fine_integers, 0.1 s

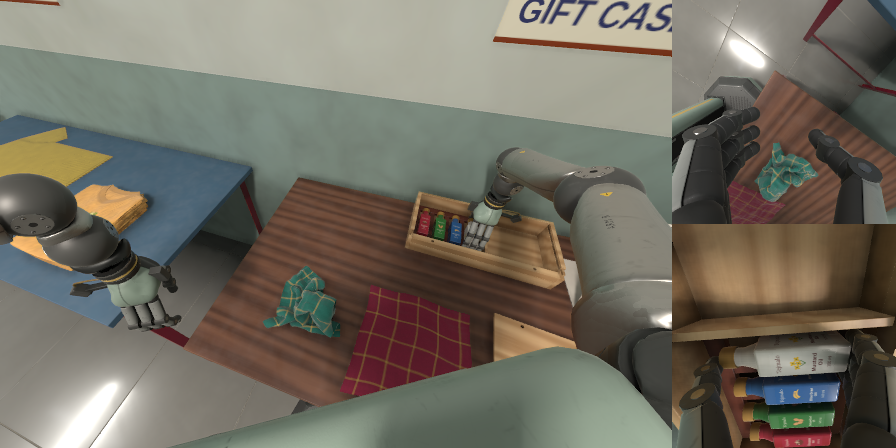R 554 -609 846, 1 2 -100, -85 53 0, 126, tips 0 -79 143, 23 76 145, 0 76 145, -23 72 147. L 410 300 1015, 0 0 -100, 100 -1 0, 56, tips 0 38 145, 23 -36 146, 0 -36 146, -23 -36 146. Base. Head -12 50. Camera 130 -18 1534, 63 -13 -77, -21 -98 0
55369,-60887,84580,-15073,27331,237,12610,0,-7887,14272,2303,7608,14526,0,7629,14527,-2303,7193,14683,40956,30044,101525,-22280,-22057,6,5581,0,3793,14505,2303,-3558,14643,0,-3558,14642,-2303,-3557,14642,0,0,0,-2104,8714

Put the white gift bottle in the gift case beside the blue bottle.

55459,-60981,84368,-14995,27228,377,12259,0,-6557,14789,2303,6746,14843,0,6529,14915,-2303,7246,14661,40983,30042,101504,-22274,-22049,15,5530,0,3799,14517,2303,-3592,14647,0,-3591,14647,-2303,-3591,14647,5,-17,-4,-2097,8707
